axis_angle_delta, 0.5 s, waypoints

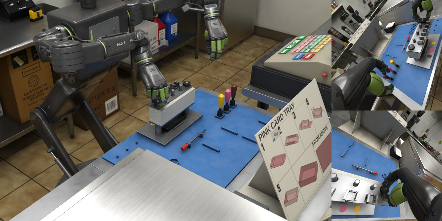R 431 -85 165, 0 0 -100, 95 -31 1, 20, tips 11 27 124, 24 62 125, 6 63 125, -10 43 56, -22 42 51. L 433 260 221, 0 -1 -100, -81 58 0, 37, tips 15 -21 124, 24 -72 126, 6 -73 126, -10 -40 66, -22 -39 60. Base. Camera 1179 -1020 908, -51 67 -55, 79 61 0

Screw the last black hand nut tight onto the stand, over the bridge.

right position: 0.1 0.0 0.0; rotation: 0.23 -0.02 0.97 0.3; gripper: 2.3; thumb: 0.1 -0.3 0.0; index: 0.0 0.2 0.0; middle: 0.0 0.2 0.0; ring: 0.0 0.0 0.0; little: 0.1 -0.1 0.1
left position: 0.0 0.0 0.0; gripper: 3.7; thumb: 0.0 0.0 0.0; index: 0.0 0.0 0.0; middle: 0.0 0.0 0.0; ring: 0.0 0.0 -0.1; little: 0.0 0.0 0.0
base: 0.0 0.0 0.0
